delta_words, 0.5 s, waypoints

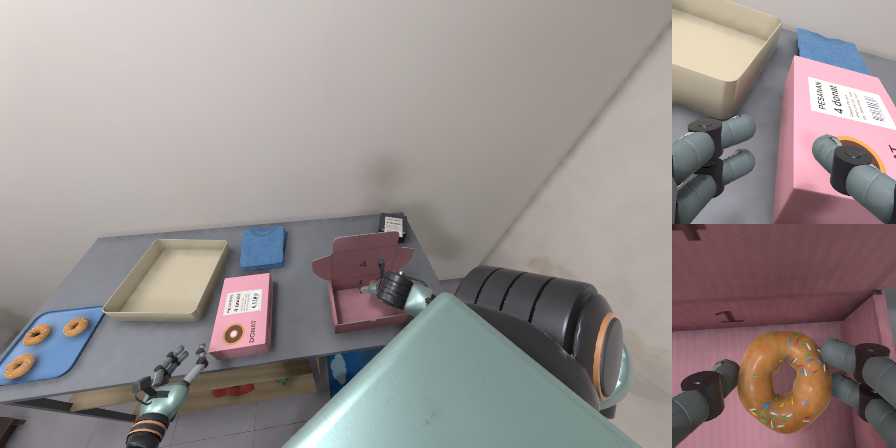R 148 680 392, 1 85 53, 99 -9 12, 49, tips 0 -35 146, 12 30 146, -12 34 147. L -368 646 180, -9 35 93, 96 -21 17, 34, tips 0 26 146, 12 -25 147, -12 -25 146. Base. Head -38 45. Camera 773, 1 70 71, 100 -1 0

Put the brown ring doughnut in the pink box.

R left 3 down 64 away 9 tipaway 0 close 15t500504499i500499500m500495499 L right 0 close 1t500500500i500500500m500500500 B500500500 E501500
